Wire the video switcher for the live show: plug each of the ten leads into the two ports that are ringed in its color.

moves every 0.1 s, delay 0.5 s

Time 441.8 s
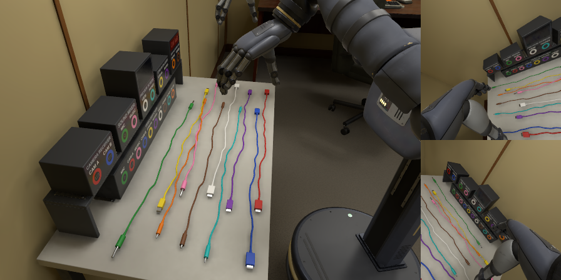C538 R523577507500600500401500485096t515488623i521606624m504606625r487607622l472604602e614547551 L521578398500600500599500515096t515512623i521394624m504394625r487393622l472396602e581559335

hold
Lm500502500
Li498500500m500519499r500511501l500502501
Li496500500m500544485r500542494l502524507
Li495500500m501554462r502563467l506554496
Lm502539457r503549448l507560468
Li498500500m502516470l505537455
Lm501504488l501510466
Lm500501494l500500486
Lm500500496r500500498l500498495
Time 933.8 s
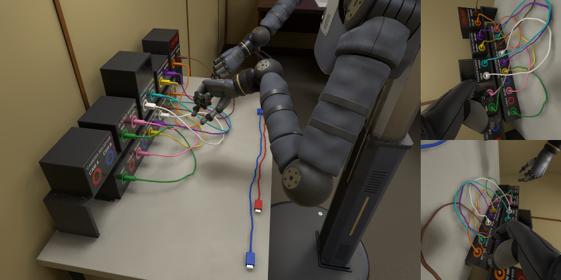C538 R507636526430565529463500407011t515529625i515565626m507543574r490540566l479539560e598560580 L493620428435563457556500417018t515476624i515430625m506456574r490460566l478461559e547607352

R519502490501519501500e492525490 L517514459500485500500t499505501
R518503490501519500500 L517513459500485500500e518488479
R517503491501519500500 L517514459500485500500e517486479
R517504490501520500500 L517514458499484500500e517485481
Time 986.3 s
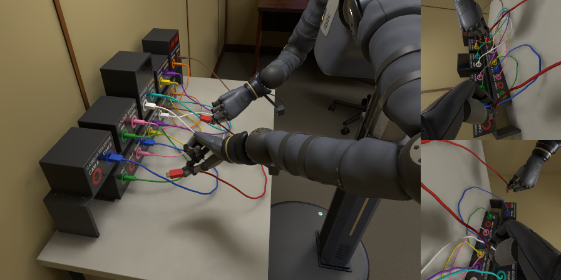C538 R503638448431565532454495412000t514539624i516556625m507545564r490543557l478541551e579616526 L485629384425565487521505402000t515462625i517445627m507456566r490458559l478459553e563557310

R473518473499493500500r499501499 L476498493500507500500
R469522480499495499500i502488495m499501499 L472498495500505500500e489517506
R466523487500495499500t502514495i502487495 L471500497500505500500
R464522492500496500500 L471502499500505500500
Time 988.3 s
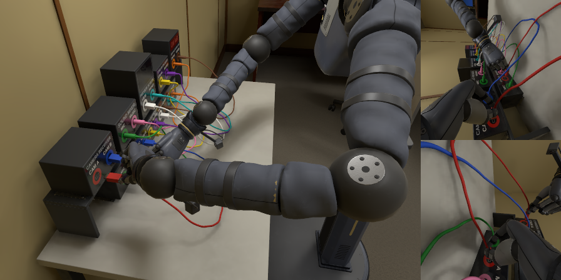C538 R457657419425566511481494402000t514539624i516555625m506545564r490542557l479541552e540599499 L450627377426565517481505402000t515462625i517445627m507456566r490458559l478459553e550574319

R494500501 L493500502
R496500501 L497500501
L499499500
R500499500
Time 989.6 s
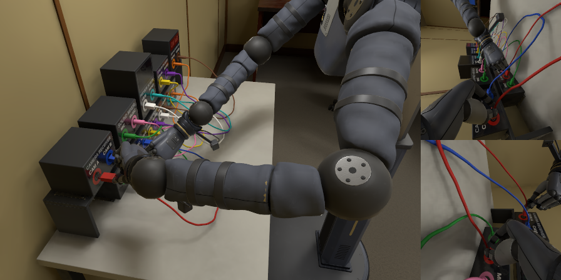C538 R454657419428568511475489404000t514539624i516555626m506545566r490542558l479541553e540599496 L446628377427566518482507402000t515462625i517445627m507456566r490458559l478459553e547576321

hold
R499500502 L499500501
R497499502 L498500501
L497499501
R496500502t501508498i501493498 L497499501
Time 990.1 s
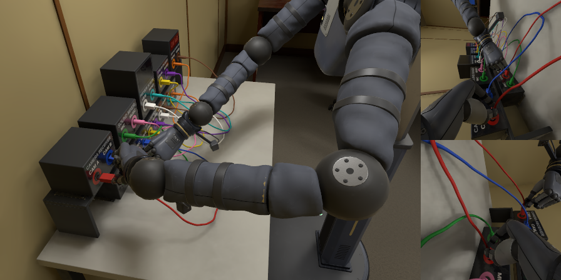C538 R453657419428568510473486405000t514539624i516555626m506545566r490542558l479541553e540599496 L446628378427566518482507402000t515462625i517445627m507456566r490458559l478459553e546577322

R496501503t501509497i501491497m500500499l500500499
R496500504t501511497i501490497m500500498r500500499l500501499 L497501499
R495500503t502512496i502489496r500501498 L496501500
R494501503t502514495i502487495l500501499 Li501510497
R494501503m500500499 L497500501t501488496i501512496m500500499r499500499
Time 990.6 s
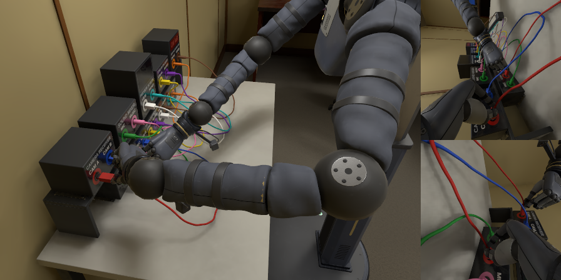C538 R453657419428568510474486405000t515539624i516555625m506545566r490542558l479541553e540599496 L445628378427566518482507402000t515462625i517445627m507456566r490458559l478459553e546577322

R494500504l500500499 L496500501t501487496i502513496m500500498r499499498l500499499
Rr500500499 Lt501485495i502514495l500499498
R494501504 Lt501484495i502515495m500499498r500499498
Lt501483494i502516494
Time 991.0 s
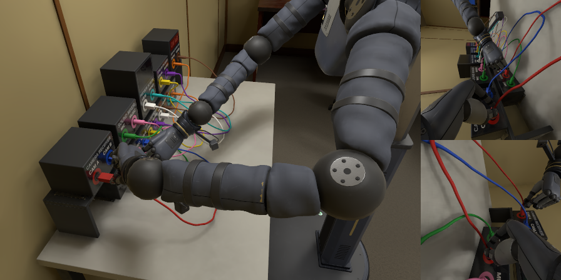C538 R453657419428569510474486404000t515539625i516555626m506545564r490542557l478541552e540599496 L445628378427566518482507402000t515462625i517445627m507456566r490458559l478459553e545577322

Li503517494
hold
hold
hold
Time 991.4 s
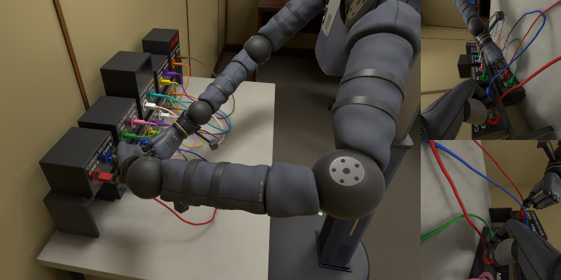C538 R453657419428569510474486404000t515539625i516555626m506545563r490543556l478542551e539598496 L445628378427566518482507402000t515462625i517446626m507456564r490457558l478458552e545577323

hold
R496501503500501501500 L495501500499500501500
R498501502e500499500 L494501500498500501500
R498501502500502500500e497497500 L494500502497500501500
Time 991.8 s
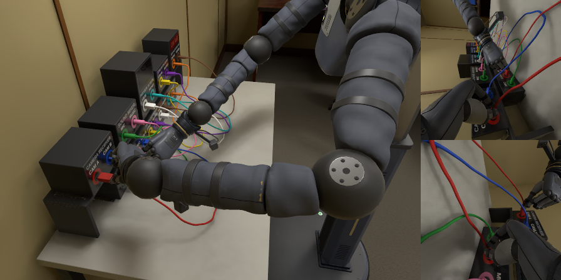C538 R453657419428569510474486404000t515539625i516555626m506545563r490543556l478542551e539598496 L445628378427566518482507402000t515462625i516447626m507455563r490457556l478458551e545577323

R496501502e497497499 L493500502
R495502503e498498500 L493500501
R495501504 L492500500
R494501504
R494502503501502500500 L493500501
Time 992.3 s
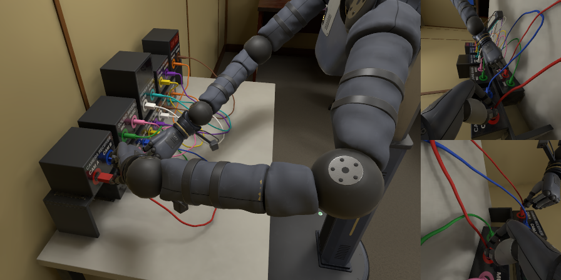C538 R453657419427568510473486405000t515539625i516555626m506545563r490543556l478542551e540599496 L444628378427566517482505402000t515462625i516447626m507455563r490457556l478458551e545577323

R493502504501501500500
R493502505500500500500 L494501500
hold
hold
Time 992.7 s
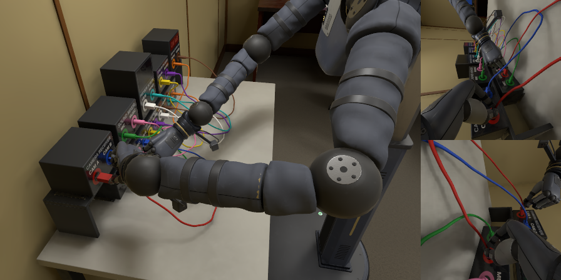C538 R453657419428568511473486405000t515539625i516555626m506545563r490543556l478542551e539598496 L444628378427566516482504402000t516462625i517447626m507455563r490457556l478458551e544577323

hold
hold
L492500501
L491500501
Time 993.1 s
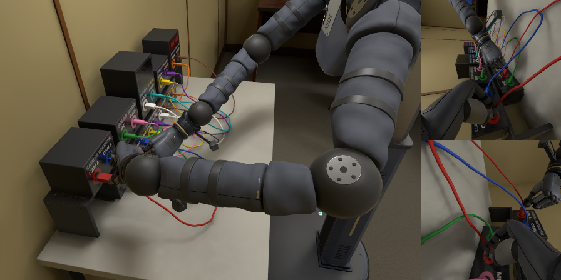C538 R453657419428568510473486405000t515539624i516555626m506545563r490543556l478542551e539598496 L444628378427566516482504402000t516462625i517447626m507455563r490457556l478458551e544577323

L490500502
L489501503
L488501502
L488501500
R493502505 L490501500
L490501501
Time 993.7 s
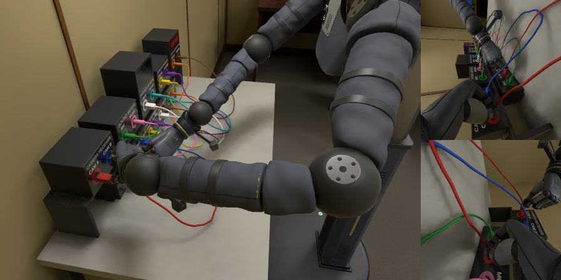C538 R453657419428568510473486405000t515539624i516555626m506545563r490543556l478542551e539598496 L444628378427566516481504402000t517462625i517447626m507455563r490457556l478458551e544577323

hold
hold
hold
R494502503 L495500500t499485495i502514495m500501500
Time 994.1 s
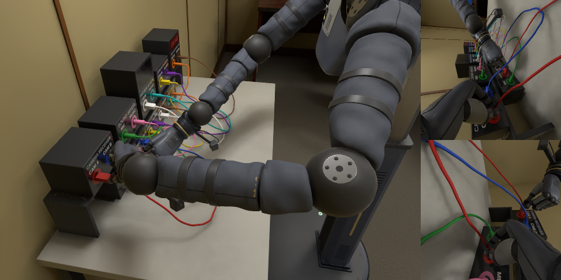C538 R453657419428568510473486405000t515539624i516555626m506545563r490543556l478542551e539598496 L443628378427566516481504402000t517462625i517446626m507455563r490457556l478458551e543578324

R496502502 L499498500500500500500t498494497i500504498m500501504r500501502l501502502
R497502502 L500499501t498504499i499492500m500501508r500502507l501502506
L500498501t498507499i499489500m500499508r500503506l501502507
R497500503 L503496500t498507499i499489498m500500506r500501506
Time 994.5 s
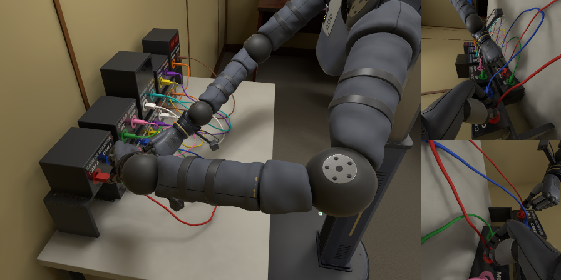C538 R453657419428568510473486405000t515539625i516555626m506545563r490543556l478542551e539598496 L443628378427566516481504402000t517462625i517447626m507455563r490457556l478458551e543578324

L507494498t498507500i499491499m500500502r500501503l500500502
R497500502 L515490494t499502500i499498500m500501501r500500502l500500501
L521486491500499500500m500501501r500500501l500500501
R497500503 L519488484500496501500t500499500
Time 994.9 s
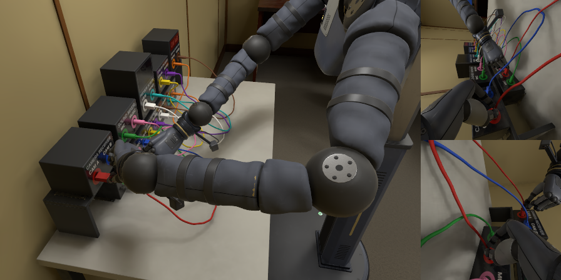C538 R453657419428568511472486405000t515539625i516555626m506545563r490543556l478542551e539598496 L443628378427567516481504402000t516464624i516445626m507456569r490459561l479460555e543577323

L514496476499492500500i500501500
L507503471499488500500
L502510469499486500500
L501520474498486500500
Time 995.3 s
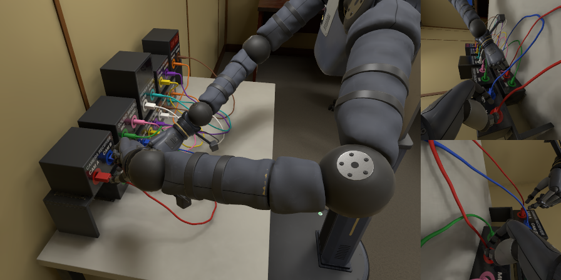C538 R453657419428568511472486405000t515539625i516555626m506545563r490543556l478542551e539598496 L448624377427566516482504402010t515471624i515435625m507456573r490460565l479461559e546573320

L501527480498486501500
L500531489499488501500
L500531495499491500500
L499523498499494500500
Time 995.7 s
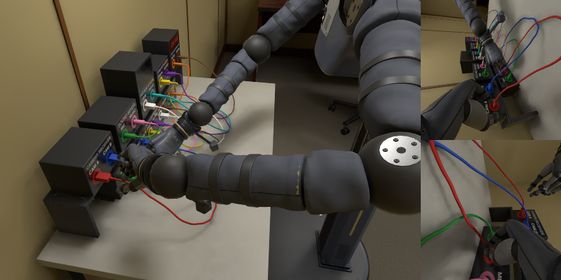C538 R453657419428568511472486405000t515539625i516555626m506545563r490543556l478542551e539598496 L453623365425566505495503400008t515470624i515436625m507457574r490460566l479461560e554563313

L499514499499496500500
L500507500
hold
hold
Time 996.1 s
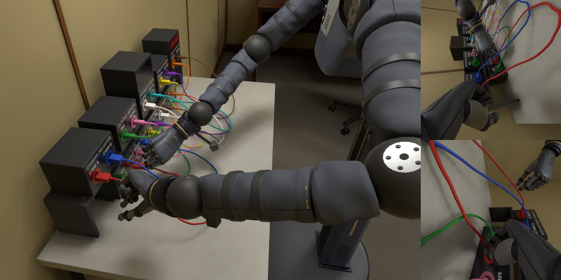C538 R453657419428568511472486405000t515539625i516555626m506545563r490543556l478542551e539598496 L453634357425565490514501401008t515470624i515436625m507457574r490460566l479461560e557565313

hold
R496500503
R495500503
R494500503
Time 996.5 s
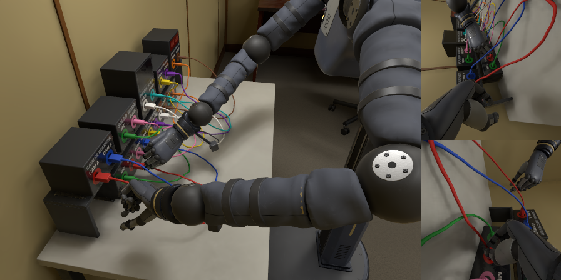C538 R453657419428568511472486405000t515539624i516555626m506545563r490543556l478542551e539598496 L453640356426565485519500402008t515470624i515436625m507457574r490460566l479461560e556569314

R493500504
R493501506501499501500
R493501508501497501500
R492501506500500500500
R491501505500504500500
R492501506501502500500
R492501509501498501500
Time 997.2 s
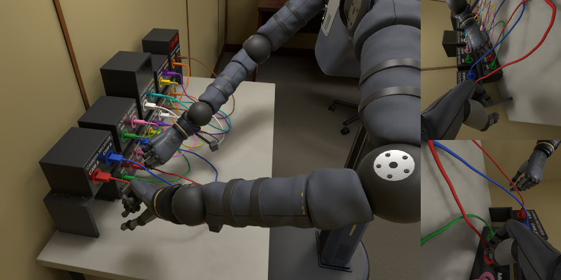C538 R453657419428569510473486405000t515539624i516555626m506545563r490543556l478542551e539598496 L453640356426565486519500402008t515470624i515436625m507457574r490460566l479461560e556569314

R491501508501500501500
R491501506501504500500
R491501506
R491502507501501501500
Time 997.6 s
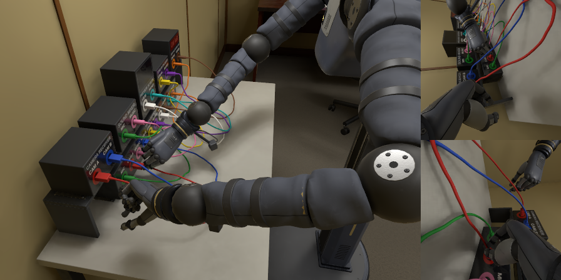C538 R452657419428569509474485405000t515539624i516555626m506545563r490543556l478542551e539598496 L453639356426565485519500402008t515470624i515436625m507457574r490460566l479461560e556569314

R491502508
hold
hold
hold
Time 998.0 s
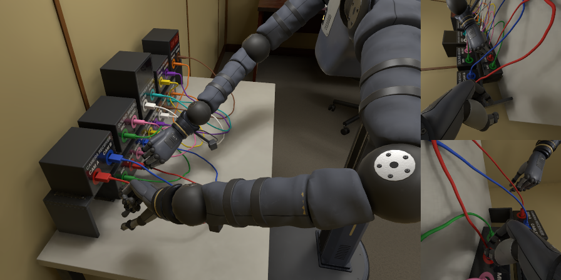C538 R452657419428569509474485405000t515539624i516555626m506545563r490543556l478542551e538597496 L453639356425565485519500402008t515470624i515436625m507457574r490460566l479461560e556569314

R490502508501501500500
R488502510501500500500
R488502512501498501500
R487502513501497501500
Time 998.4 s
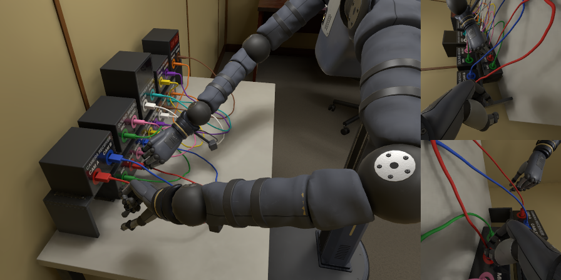C538 R452657419428568509474485404000t515539624i516555626m506545563r490543556l478542551e538597496 L453639356425565486519500402008t515470624i515436625m507457574r490460566l479461560e556569314

R486502512501500501500
R485502511501504500500
R488503510501503500500t502514495
R488503512501500501500
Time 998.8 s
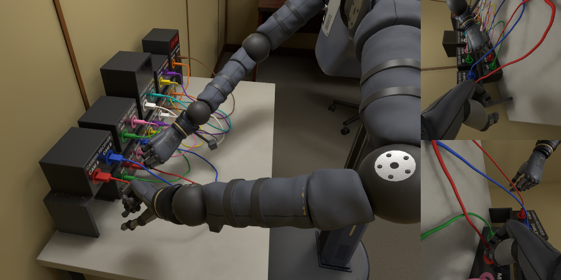C538 R452657419428569508475485404000t515539624i516555625m506545563r490543556l478542551e538597497 L453639356425565486519500402008t515470624i515436625m507457574r490460566l479461560e556569314

R487503512
R487503511502502500500
hold
hold
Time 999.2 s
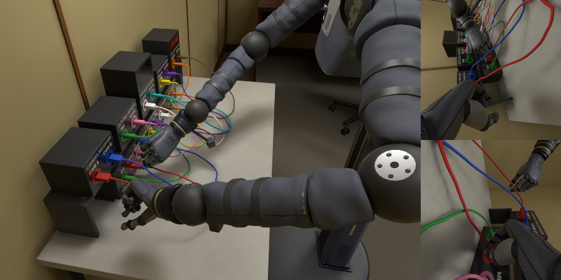C538 R451657420428569506478485404000t515539624i516555625m506545563r490543556l478542551e537596497 L453639356425565486519500402008t515470624i515436625m507457574r490460566l479461560e556569314

R493502506501502500500 L499499501500500500500t500505500i500495500
R498502502500501500500t501508497i501492497m500500502r500499502l501500501 L499498500t500506500
R499502501500500500500t501497499i500502499m500497504r500499503l501499503 L499499500
R499501501t501490500i499509500m500499509r500498508l501498507 L500500501i500498500
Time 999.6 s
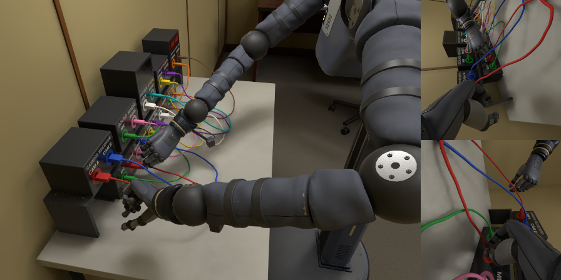C538 R451657420427569505479485403000t515539624i516555625m506545563r490543556l478542551e536595498 L454639356425565486519500402008t515470624i515436625m507457574r490460566l479461560e556569314

R503498500t501489500i499510500r500499505l500498504 L501499501
R509495499i499511501 L502498500
R521491495t500497500i499505500m500500502r500500502l500500502 L504496499
R531486493i500501500m500500502 L506495499
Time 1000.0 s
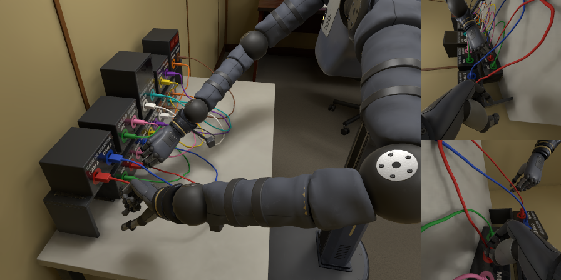C538 R451657420428569505479485403000t514539624i516555625m506545564r490543556l478542551e536595498 L453639356425565486519500402014t514474624i515433625m507457574r490460566l479461560e557568314

R538480493i500499500r500500502 L507493499500501501500
R540476495r500500502l501500501 L508492500
R539472497l501500501 L510491499500501500500
R537469499 L511489499
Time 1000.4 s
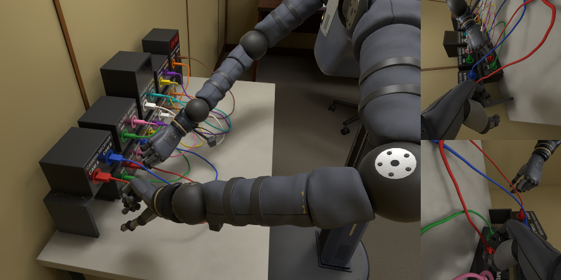C538 R453656420428569506479486403011t515529624i515565625m506544572r490541563l478539556e537596500 L453639356425565486519500402017t514476624i515431625m507457574r490460566l479461560e557567314

R536468502 L513487498500501499500
R535469507e502497518 L515486498500502499500
R532472516502503500500e503496520 L515485499500502500500
R528476527504505500500 L514486499500502500500
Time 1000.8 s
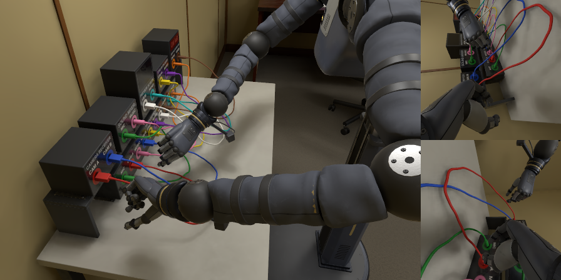C538 R468648417428569505479485403012t515528624i515566625m506544574r490541565l478539559e540599508 L456636356425564486518500402017t514476624i515431625m507457574r490460566l479461560e559565312

R523483536505507500500 L513487498
R518489541505509500500 L512488498500501500500
R515492544506509500500 L511489499
R514492544506509500500e510496526 L509491499500501500500e513498499
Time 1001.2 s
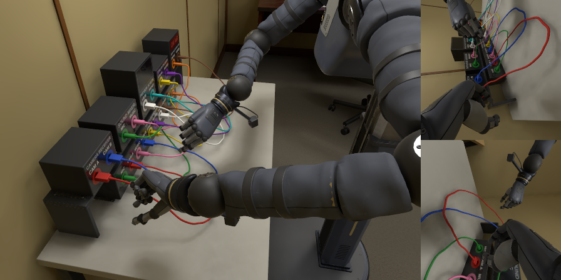C538 R482637417428569505479485403012t515528624i515566625m506544574r490541566l479539559e543599516 L461631355425565487517500401017t514476624i515431625m507457574r490460566l479461560e563558310

R513493540505508500500 L507493499e512500499
R511494535505507500500 L505494499e509502500
R507496525504505500500 L503496499
R504498515503503500500 L502498500
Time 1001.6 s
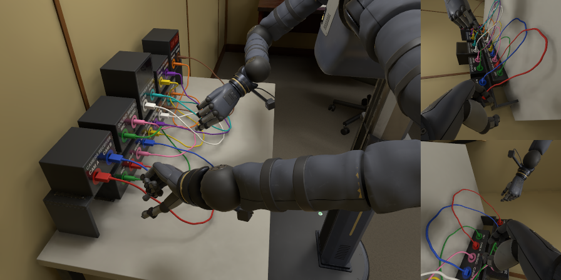C538 R495627433429568517470491405012t515528624i515566625m506544574r490541566l479539559e547599527 L468625355425565490514500401017t514476624i515431625m507457574r490460566l479461560e568553308

R502499507
hold
R500500500
hold
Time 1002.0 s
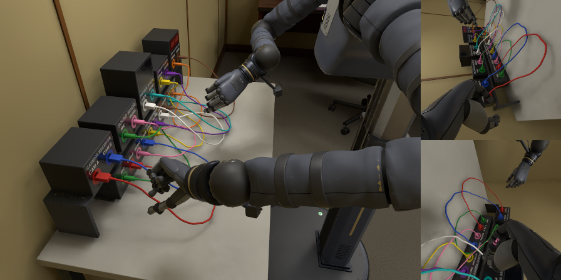C538 R501624450431566529459498409012t515528624i515566625m506544574r490541566l479539559e552597537 L471622354425565490513500401017t514476624i515431625m507457574r490460566l479461560e573552308

hold
hold
hold
hold
